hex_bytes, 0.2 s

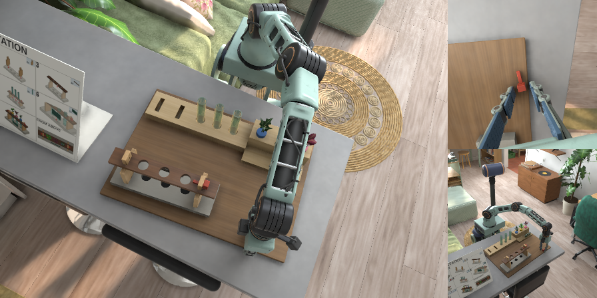R 168 935 181, 0 100 1, -15 1 -99, 37. Base. Camera 974, 9 89 44, 99 -10 0

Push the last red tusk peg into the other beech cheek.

80B803808800800800FFD800800800
